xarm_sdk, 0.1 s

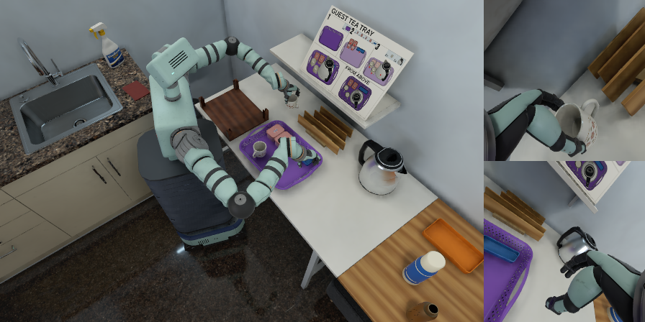R 510 -322 207, 0 0 -100, 100 3 0, 47, tips 12 9 104, 18 69 105, 4 69 105. L 614 158 104, 0 0 -100, -92 -38 0, 60, tips 13 -3 105, 18 -75 106, 3 -76 105. Base. Camera 148 -978 1318, 7 56 -83, 97 -24 -8
right.set_servo_cartesian([510.1, -321.6, 206.8, 179.9, 0.1, 91.5])
right.set_gripper_position(491)
right.move_thumb(12.4, 9.5, 104.4)
right.move_index(17.7, 68.6, 105.4)
right.move_middle(3.7, 68.7, 105.3)
left.set_servo_cartesian([614.3, 158.4, 103.9, -179.8, 0.1, -67.5])
left.set_gripper_position(632)
left.move_thumb(12.6, -3.2, 105.0)
left.move_index(18.1, -75.4, 105.6)
left.move_middle(3.4, -76.0, 105.4)
base.move(0.0, 0.0, 0.0)

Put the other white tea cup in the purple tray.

right.set_servo_cartesian([509.7, -321.6, 207.0, 179.9, 0.1, 91.5])
right.move_thumb(12.5, 9.1, 104.4)
right.move_middle(3.8, 68.8, 105.3)
left.set_servo_cartesian([581.2, 133.7, 126.5, -179.8, 0.2, -82.6])
left.set_gripper_position(476)
left.move_thumb(13.6, -15.6, 104.9)
left.move_index(17.8, -66.7, 105.7)
left.move_middle(3.9, -71.5, 105.1)
base.move(0.1, -0.1, 0.0)
